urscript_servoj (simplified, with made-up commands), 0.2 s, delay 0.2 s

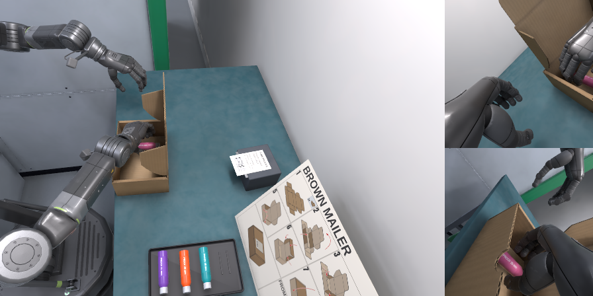R joints 54 22 -77 86 64 -31 -32, 487 72 896, 37 21 -91, 8 97 25, 42, tips 17 15 125, 21 73 126, 4 73 126, -12 73 122, -27 75 110. L joints 16 48 -19 121 38 -61 20, 468 244 989, 24 -8 -97, -92 30 -25, 52, tips 15 -13 124, 21 -80 125, 3 -81 125, -12 -81 122, -27 -83 109. Torso joints 385. Base. Camera 549 -560 1671, 20 58 -79, 97 -21 9
right: servoj([0.9384, 0.3901, -1.3499, 1.5071, 1.1102, -0.5361, -0.5664])
right: rq_move(142)
right: set_thumb([0.017, 0.015, 0.125])
right: set_index([0.021, 0.073, 0.126])
right: set_middle([0.004, 0.073, 0.126])
right: set_ring([-0.012, 0.073, 0.122])
right: set_little([-0.027, 0.075, 0.110])
left: servoj([0.2752, 0.8462, -0.3284, 2.1037, 0.6669, -1.0650, 0.3540])
left: rq_move(116)
left: set_thumb([0.015, -0.013, 0.124])
left: set_index([0.021, -0.080, 0.125])
left: set_middle([0.003, -0.081, 0.125])
left: set_ring([-0.012, -0.081, 0.122])
left: set_little([-0.027, -0.083, 0.109])
set_torso([0.385])
set_base([0.000, 0.000, 0.0000])

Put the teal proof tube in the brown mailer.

right: servoj([0.9649, 0.4039, -1.3557, 1.5359, 1.1109, -0.5488, -0.5351])
right: rq_move(157)
right: set_thumb([0.015, 0.020, 0.124])
right: set_index([0.021, 0.072, 0.126])
right: set_middle([0.004, 0.072, 0.126])
left: servoj([0.2732, 0.8467, -0.3281, 2.1022, 0.6671, -1.0621, 0.3529])
left: set_little([-0.027, -0.083, 0.110])
set_base([0.000, 0.000, 0.0003])
